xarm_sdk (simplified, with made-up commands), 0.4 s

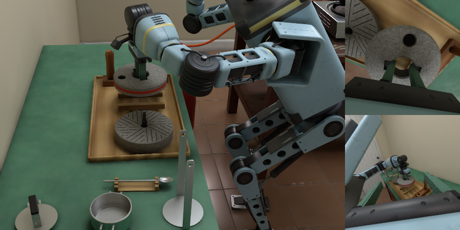R 377 -171 364, 43 90 -7, 90 -43 5, 110. L 539 180 123, -2 0 -100, 33 -94 0, 35. Camera 474 1429 795, -3 -83 -55, -100 2 3
right.set_servo_cartesian([377.4, -171.5, 363.6, 146.0, -85.1, 98.6])
right.set_gripper_position(850)
left.set_servo_cartesian([539.0, 180.5, 123.1, -179.8, 0.8, 19.4])
left.set_gripper_position(268)

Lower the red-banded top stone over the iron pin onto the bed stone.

right.set_servo_cartesian([376.2, -171.6, 363.8, 145.3, -85.1, 99.3])
left.set_servo_cartesian([534.9, 215.2, 139.2, -179.9, 0.5, 1.8])
left.set_gripper_position(478)
